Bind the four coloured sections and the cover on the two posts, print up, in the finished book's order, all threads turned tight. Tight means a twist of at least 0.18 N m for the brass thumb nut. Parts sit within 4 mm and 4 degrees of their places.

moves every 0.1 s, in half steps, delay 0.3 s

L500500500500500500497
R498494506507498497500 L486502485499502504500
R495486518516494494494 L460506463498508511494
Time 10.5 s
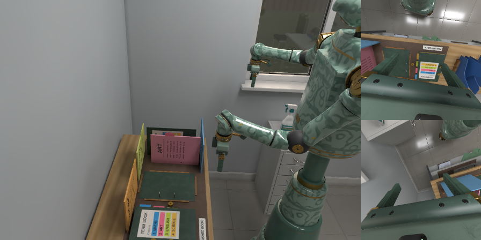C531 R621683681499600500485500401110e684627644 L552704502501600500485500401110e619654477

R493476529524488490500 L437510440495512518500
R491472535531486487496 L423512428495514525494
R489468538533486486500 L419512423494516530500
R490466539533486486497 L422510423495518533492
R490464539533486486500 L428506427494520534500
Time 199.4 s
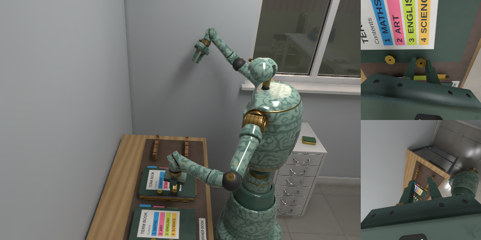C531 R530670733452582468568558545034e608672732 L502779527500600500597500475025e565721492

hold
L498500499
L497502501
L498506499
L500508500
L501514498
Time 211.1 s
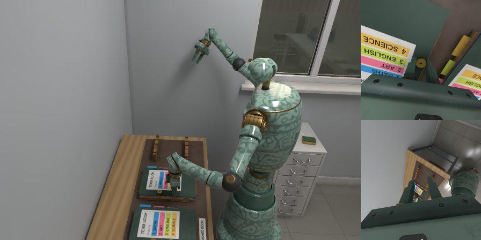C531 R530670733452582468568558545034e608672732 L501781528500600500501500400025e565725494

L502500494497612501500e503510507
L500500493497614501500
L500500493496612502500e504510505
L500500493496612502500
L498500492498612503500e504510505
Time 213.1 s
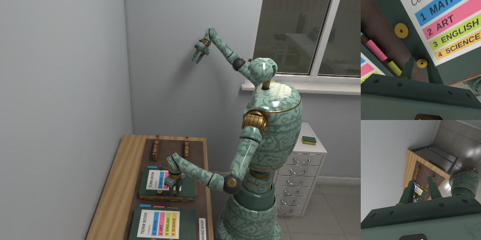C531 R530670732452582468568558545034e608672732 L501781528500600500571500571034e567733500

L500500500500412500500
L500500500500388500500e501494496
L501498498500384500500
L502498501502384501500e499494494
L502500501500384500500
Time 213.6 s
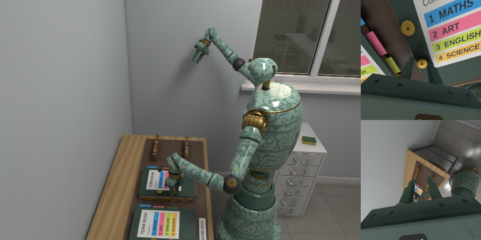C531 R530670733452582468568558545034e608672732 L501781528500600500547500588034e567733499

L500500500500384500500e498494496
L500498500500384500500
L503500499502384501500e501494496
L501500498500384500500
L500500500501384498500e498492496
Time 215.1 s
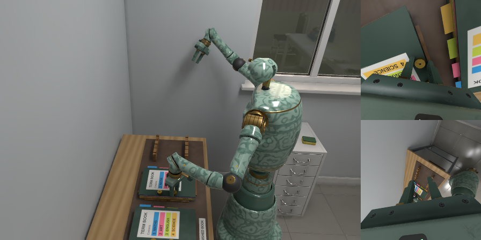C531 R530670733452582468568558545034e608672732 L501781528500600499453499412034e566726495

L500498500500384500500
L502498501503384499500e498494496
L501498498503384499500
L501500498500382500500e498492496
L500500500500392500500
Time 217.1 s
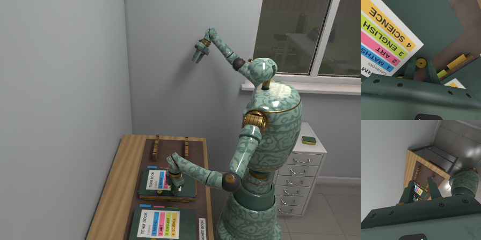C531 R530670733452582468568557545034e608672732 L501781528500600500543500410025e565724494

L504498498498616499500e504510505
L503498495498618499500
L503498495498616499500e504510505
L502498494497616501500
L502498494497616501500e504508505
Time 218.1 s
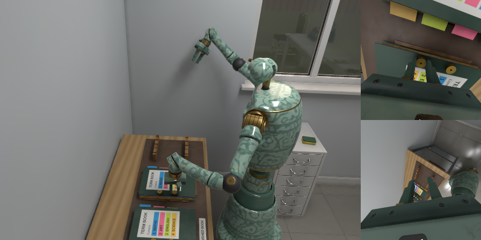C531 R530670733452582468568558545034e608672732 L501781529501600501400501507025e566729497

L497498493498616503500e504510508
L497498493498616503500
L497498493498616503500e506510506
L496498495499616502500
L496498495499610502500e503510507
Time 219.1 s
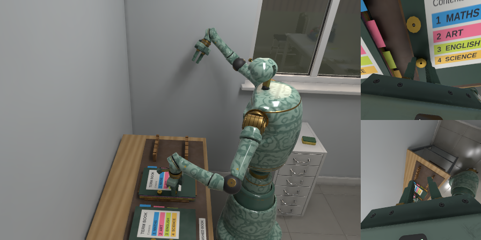C531 R530670733452582468568558545034e608672732 L502781528501600500544500590025e568733500

L497498498499536502510e501506506
L497498498499522502509
hold
L500500500500502500500
L502500501500492500500
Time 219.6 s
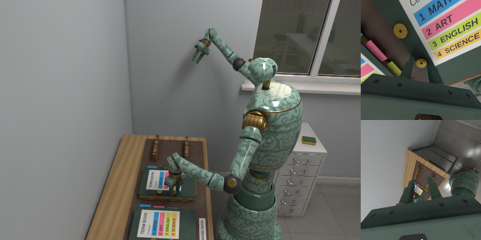C531 R530670733452582468568558545034e608672732 L501781528500600500571500570034e568734500

L502500501500454500500
L501500498500412500500e499496494
L501498498500390500500
L500498500500384500500e499494494
L500498500502384501500
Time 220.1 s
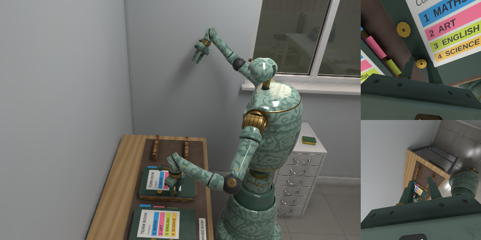C531 R530670733452582468568558545034e608672732 L501781528500600500555500583034e568733500

L502500501502384501500e501494496
L503500499500382500500
L500500500501384498500e498492496
L500498500501384498500
L500498500500384500500e498494496
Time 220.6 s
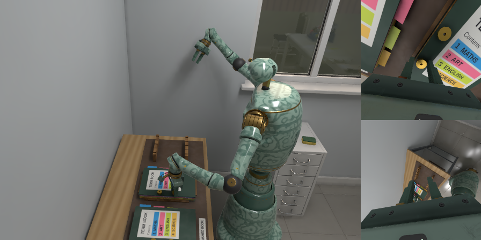C531 R530670733452582468568558545034e608672732 L501781528500600500457500590034e567732498

L501498498500384500500
L500500500502384501500e499494494
L500500500500384500500
L502500501501384498500e498494496
L503498499501384498500
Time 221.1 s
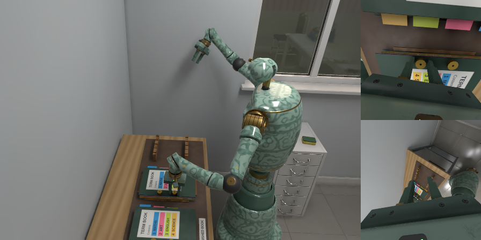C531 R530670733452582468568558545034e608672732 L501781528500600500400500508034e567729497

L503498499500384500500e501494496
L500498500500384500500
L500500500502384501500
L500500500502384501500e499492494
L502500501500384500500
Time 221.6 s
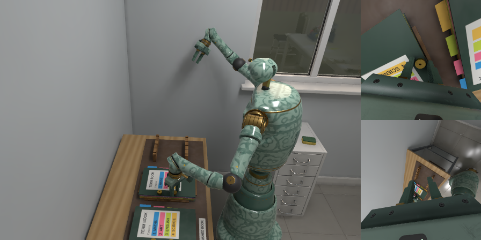C531 R530670733452582468568558545034e608672732 L501781528500600499443500418034e566727495

L500498500501384498500e497494498
L501498498503382499500
L501500498502382501500e501494496
L500500500500384500500
L502498501500384500500e497492498
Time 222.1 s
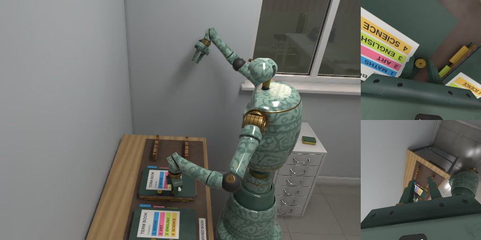C531 R530670733452582468568558545034e608672732 L501781528500600500542500409034e565725494

L502498501500392500500
L500498500500430500500
L500500500500472500500
hold
hold
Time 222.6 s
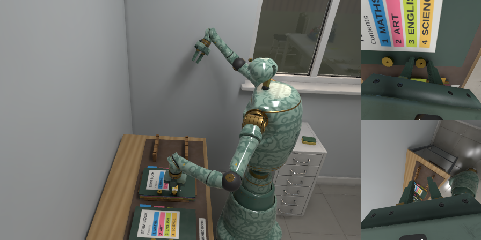C531 R530670733452582468568558545034e608672732 L501781528500600499599500486034e565722493

L501498498502500501479
hold
hold
hold
L500498500500508500500
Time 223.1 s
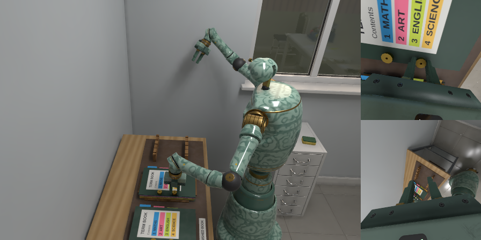C531 R530670733452582468568558545034e608672732 L501781528500600500600500492025e565722493

L500498500500548500500e501508503
L501498498500590500500
L501498498500610500500e504510505
L501498498499614502500
L501498498499616502500e503510507
L501498498499618502500
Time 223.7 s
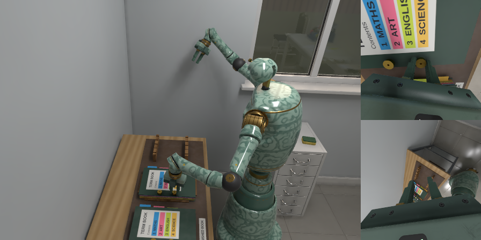C531 R530670733452582468568557545034e608672732 L501781528500600500592500460025e565723493

L501498498498616499500e502510504
L501498498497616501500
L502498497497616501500e504510505
L502498497499616502500
L502498497497614501500e504508505
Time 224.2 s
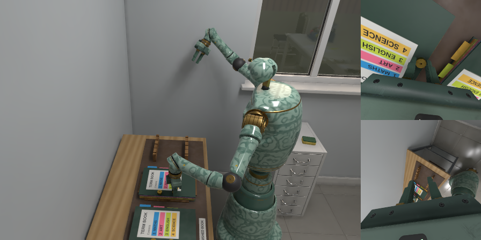C531 R530670733452582468568558545034e608672732 L501781528500600500512500401025e566725495

L501498496497612501500
L501498496497586501500
L501498496499558502500
L501498496499542502500e503506502
L501498496497538501500
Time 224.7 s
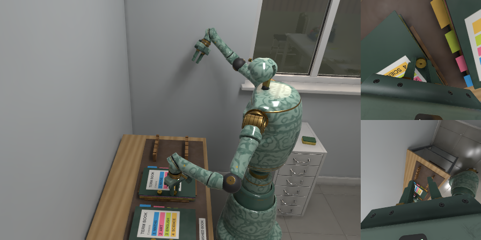C531 R530670733452582468568558545034e608672732 L501781528500600501421501438025e566728496

L501498496497538501500
L501498496499544502500
L501498496499568502500e503506502
L499498494499596502500
L499498494498612503500e504510505
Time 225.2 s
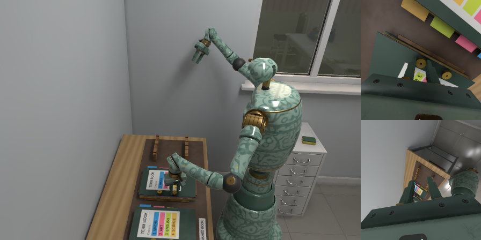C531 R530670733452582468568558545034e608672732 L501781529501600501403501477025e566729496

L499498494498616503500
L499498494499616502500e506510506
L499498494499616502500
L499498494499618502500e503510507
L498498496499618502500
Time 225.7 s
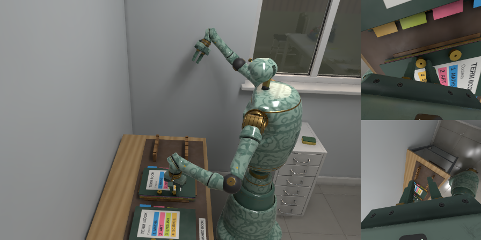C531 R530670733452582468568558545034e608672732 L502782529501600500417500556025e567730497

L498498496499616502500
L498498496501614503500e506510506
L498498496501614503500
L498498496499610502510
L498498496499572502500e501506506
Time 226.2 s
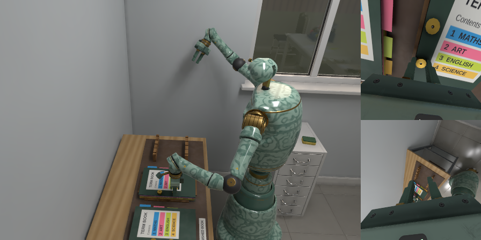C531 R530670733452582468568558545034e608672732 L502782528501600500508500600025e567732499

hold
hold
L502500501500492500500
L502500501500454500500
L500500500500412500500e499494494
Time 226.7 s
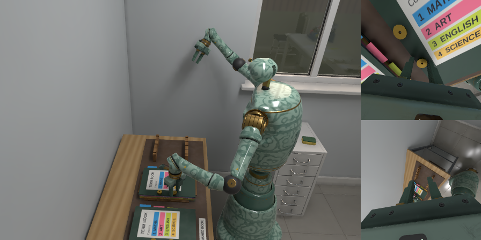C531 R530670732452582468568558545034e608672732 L501781528500600500572500569035e568734500

L500500500500388500500
L500498500502384501500e499494494
L500498500502382501500
L503500499500382500500e499494497
L503500499501384498500
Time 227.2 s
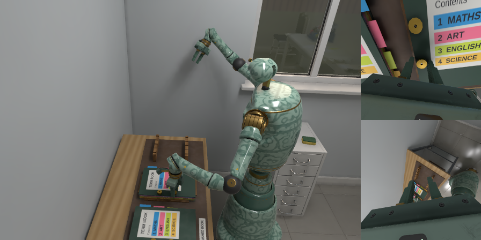C531 R530670733452582468568558545034e608672732 L501782528500600500528500596035e567733499

L500498500500384500500e498494496
L500498500500384500500
L500498500500384500500e498494496
L500500500503386499500
L502500501503384499500
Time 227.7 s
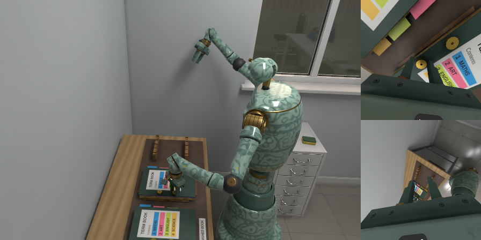C531 R530670733452582468568558545034e608672732 L501782528500600500431500572035e567731498

L501500498500384500500e497492493
L501498498500384500500
L502500501501384498500e498494496
L502498501501384498500
L500498500500384500500e497494498
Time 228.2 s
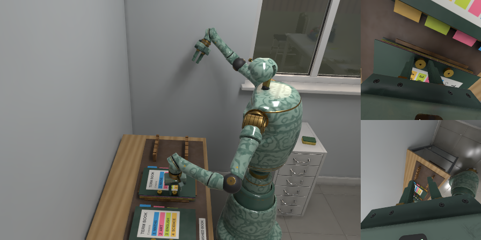C531 R530670733452582468568558545034e608672732 L501782528500600500403500476035e567729496

L500498500500384500500
L502500501502384501500e499494497
L501500498502384501500
L501500498501384498500e498494496
L501500498501384498500
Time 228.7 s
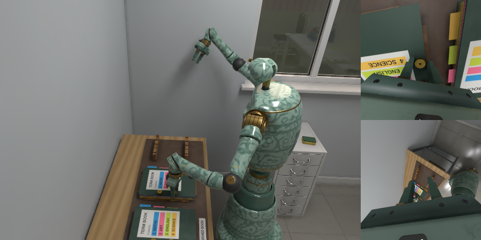C531 R530670733452582468568558545034e608672732 L501782528500600500472500404035e566726495

L500498500500384500500e498492496
L500498500500384500500
L502498501502384501500e498492496
L502498501502392501500
L500498500500430500500
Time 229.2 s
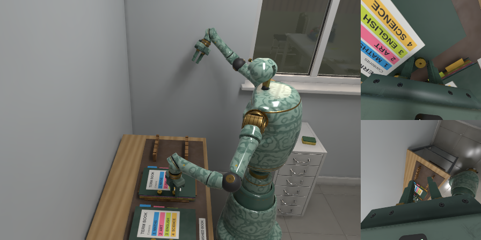C531 R530670733452582468568558545034e608672732 L501782528500600500568500427035e565724494

L500500500500472500500
hold
hold
L500498500500500500478
hold
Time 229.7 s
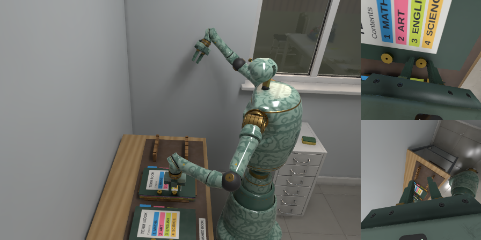C531 R530670733452582468568558545034e608672732 L501781528500600500600500491035e564722493

hold
hold
L500498500500508500500
L500498500500548500500e502508504
L500498500500590500500
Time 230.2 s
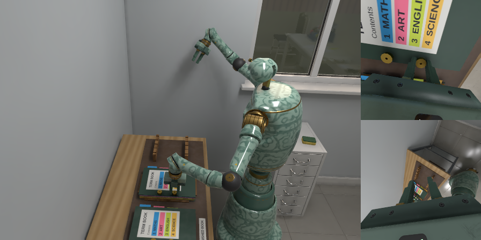C531 R530670733452582468568558545034e608672732 L501782528500600500600500492025e565722493

L500498500500610500500e504512505
L501498498500614500500
L501498498500616500500e504510505
L501498498499618502500
L501498498499616502500e504510505
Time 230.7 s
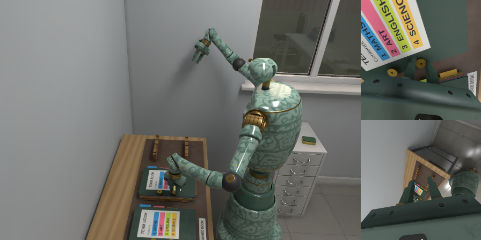C531 R530670733452582468568558545034e608672732 L501782528500600500576500435025e565724494

L501498498499616502500
L501498498498616499500e502508504
L502498497497616501500
L502498497497618501500e504510505
L502498497497616501500
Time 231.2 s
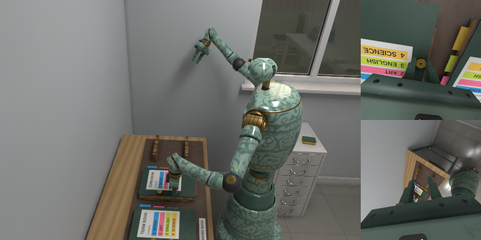C531 R530670733452582468568558545034e608672732 L501782528500600501482500402025e566726495

L501498496497616501500e504508505
L501498496499616502500
L501498496499616502500e504508505
L501498496499616502500
L499498494498616503500e504510505
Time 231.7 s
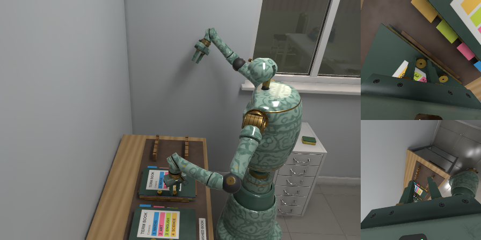C531 R530670733452582468568558545034e608672732 L501782529501600501406501467025e566729496

L499498494498616503500
L499498494498616503500e504510505
L499498494499612502500
L498498496499584502500
L498498496499556502500
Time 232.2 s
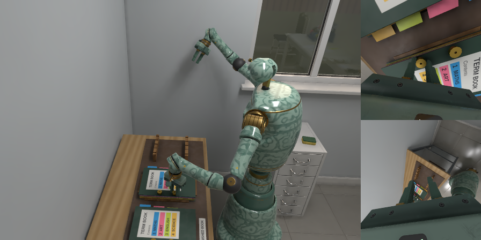C531 R530670733452582468568558545034e608672732 L502782529501600500431500573025e567731498

L498498496499542502500e504506505
L498498496499538502500
L498498496499538502500
L498498496499544502500
L498498496499568502500e503508502
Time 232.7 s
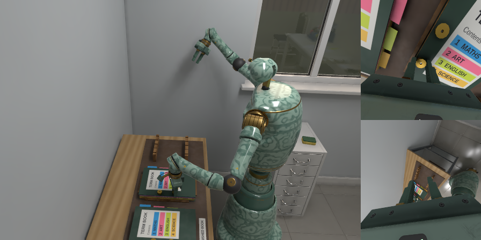C531 R530670733452582468568558545034e608672732 L502782528501600500477500597025e567732499

L498498496501596503500
L498498496501612503500e503510507
L498498496499608502510
L497498498499570502500
L500500500
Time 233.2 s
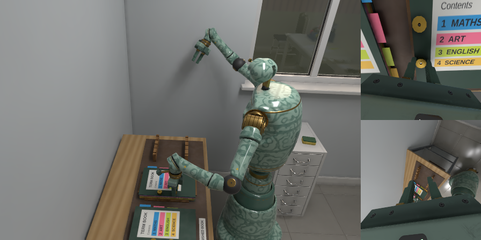C531 R530670733452582468568558545034e608673732 L502782528501600500538500593025e567733499

hold
hold
hold
L500500500500492500500
L500500500500454500500e500500500
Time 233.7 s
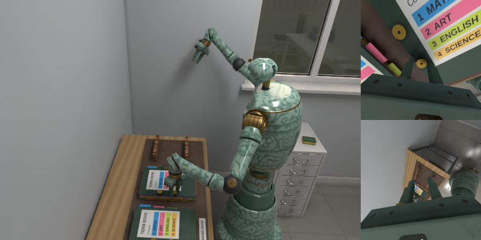C531 R530670733452582468568558545034e608672732 L501782528500600500572500569035e568734500

L500498500500412500500
L500498500500388500500e499494497
L501498498502384501500
L503500499502384501500e501494496
L502500501501384498500
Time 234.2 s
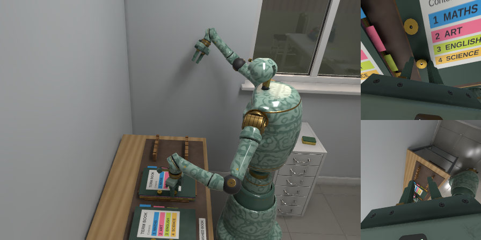C531 R530670733452582468568558545034e608672732 L501782528500600500537500593035e567733500

L502500501501384498500e496494495
L500498500500384500500
L501498498500384500500e499494494
L500498500500384500500
L500500500502384501500e499496497
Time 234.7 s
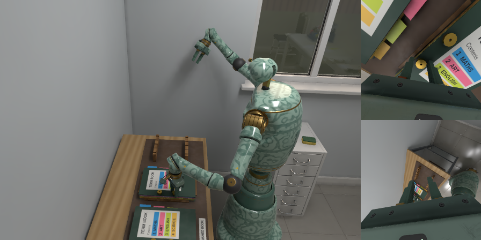C531 R530670733452582468568558545034e608672732 L501782528500600500439500579035e567731498

L500500500500384500500
L501500498501384498500e498494496
L500498500501384498500
L502498501502384501500e501494496
L502498501500384500500
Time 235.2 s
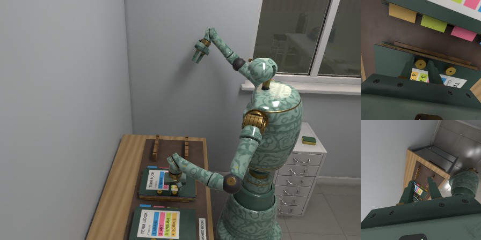C531 R530670733452582468568558545034e608672732 L501782528500600500401500487035e567729497

L503500499500384500500e498494496
L500500500500384500500
L500500500502386501500e498494496
L500498500503384499500
L503498499503382499500e498492496
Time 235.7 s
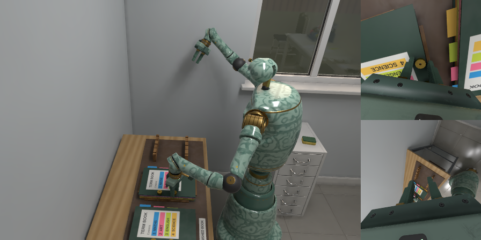C531 R530670733452582468568558545034e608672732 L501782528500600499462499408035e566727496

L501498498500384500500
L500500500500384500500e497494498
L500500500500384500500
L502500501503384499500e499494497
L500498500502392501500
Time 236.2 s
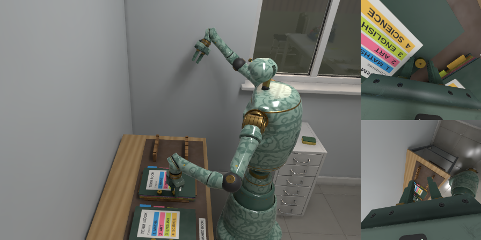C531 R530670733452582468568558545034e608672732 L501782528500600499560500420035e565725494

L500498500500430500500
L500498500500472500500
hold
L503500499
hold
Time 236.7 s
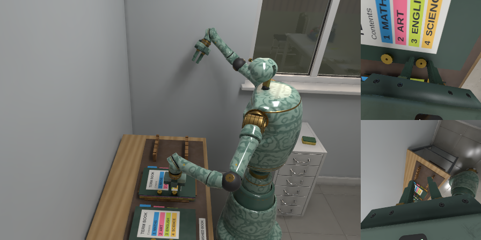C531 R530670733452582468568558545034e608672732 L501782528500600500600500491035e565723493

hold
L500500500500502500478
hold
L503498499
hold
